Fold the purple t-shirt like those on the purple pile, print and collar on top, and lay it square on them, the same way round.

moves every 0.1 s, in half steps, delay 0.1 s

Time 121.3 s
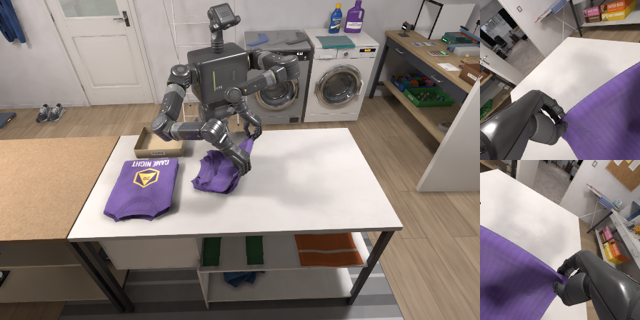C541 R496695461496600508597506476004t517541622i520560626m504560625r487554622l472556609e413670502 L510695517492600495403494524003t518460623i522441626m504442625r487447622l472446609e555631564

R502500502
hold
hold
hold
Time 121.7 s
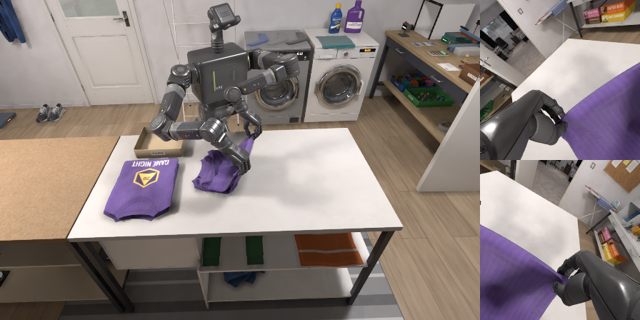C541 R496695461497600508597505476004t517541622i520560626m504560625r487554622l472556609e413670502 L510695517493600495403495524003t518460623i522441626m504442625r487447622l472446609e555630564

hold
R501500504
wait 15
R498490502500502498500 L500492502498502498500
R495482503499504496500 L500482502498504498500
R491474504499504496500 L500474502499506496500
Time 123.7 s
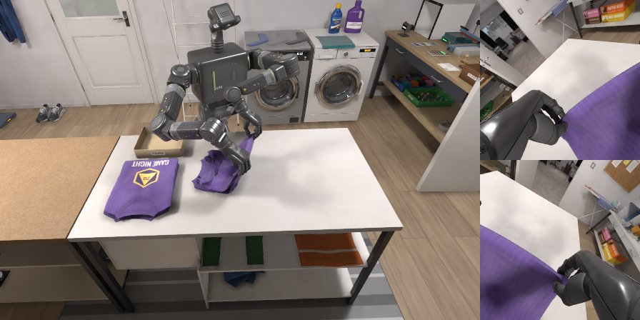C541 R496694461497600508597505475004t517541622i520560626m504560625r487554622l472556609e413670502 L510695517494600494403495524003t518460623i522441626m504442625r487447622l472446609e555630564

R491472504499504496500 L502474502499506496500
R491468502497506495500 L504470501497506493500e489462506
R491466502497508493500 L506466499497506493500e486444512
R489464504497508493500 L504464499497506493500
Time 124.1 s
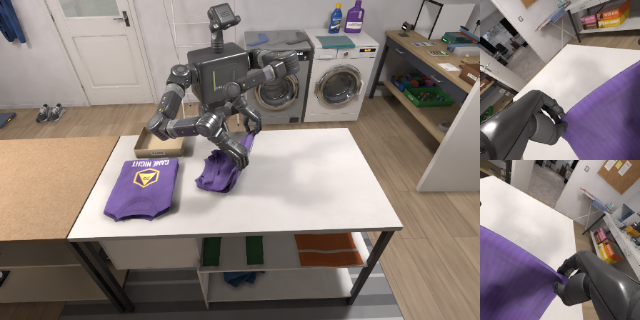C541 R494689461501600507596501472004t517541622i520561626m504560625r487554622l472556609e410669502 L510689517497600494404499528003t518459623i522441626m504442625r487447622l472446609e554625565

R487458504498508491500 L504460499497508493500
R489458504498508491500 L507460497498510491500
R489456502498510491500m500492497 L509456496498510491500
R489454504498510491500 L511454496498510491500
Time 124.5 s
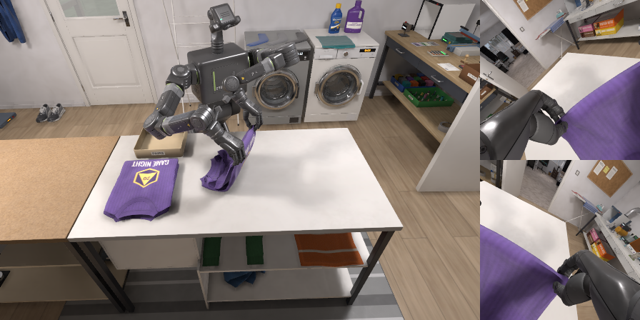C541 R492681461507600505594495466004t517541622i520561626m504560625r487554622l472556609e406668503 L511681516501600492406504534003t518459623i522441626m504442625r487447622l472446609e553618567

R487454504498512491500r500499500 L511454496496510491500
R487454504496512491500t501519492l501499500 L509454496494512491500
R487452504496512491500 L509452494494512489500e499464518
R489452504496512491500 L514452492496514489500e500464520
